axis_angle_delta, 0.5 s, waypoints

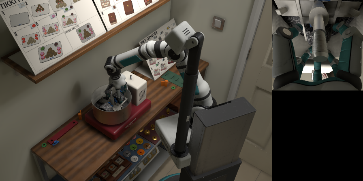R 476 300 1033, 15 -21 -97, 93 -30 21, 57, tips 0 -73 147, 71 -23 146, 10 12 150, 12 -17 93, -13 -6 149. Base. Camera -821 722 2286, 68 -28 -68, -37 -93 0

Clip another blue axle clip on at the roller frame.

position: -0.1 0.0 -1.2; gripper: 4.2; thumb: 0.0 0.0 0.0; index: 0.0 0.0 0.0; middle: -0.8 -0.7 -0.5; ring: 0.0 0.0 0.0; little: 1.0 0.6 -0.5
base: 0.0 0.0 0.0
